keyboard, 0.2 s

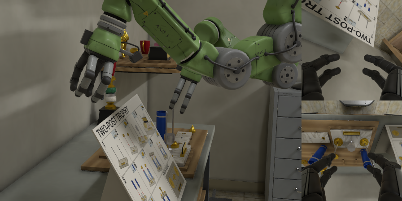R 93 305 1488, -35 93 5, -16 0 -99, 79, tips 19 -47 147, 18 47 147, -18 47 146, -18 -47 146. L -146 186 995, -38 92 -12, 31 1 -95, 54, tips 18 35 134, 18 -35 134, -18 -34 134, -18 35 134. Base. Camera 1270, 0 19 98, 100 0 0

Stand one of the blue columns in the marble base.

R> a36 r8 w7 q1 x1
